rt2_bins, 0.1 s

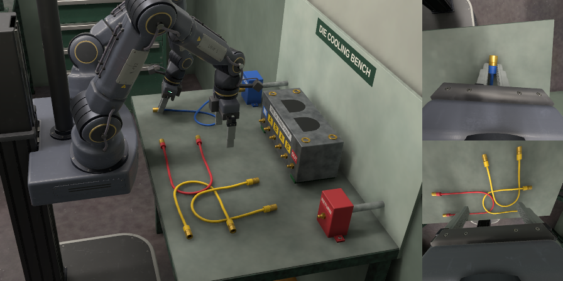R 414 -165 224, 0 0 -100, 0 -100 0, 110. L 316 349 17, -34 6 -94, 18 98 0, 18. Base. Camera 42 -1366 1034, 22 80 -56, 97 -25 3

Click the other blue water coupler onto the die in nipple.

0 128 128 128 128 128 128 0 128 128 136 128 128 128 233 128 128 128
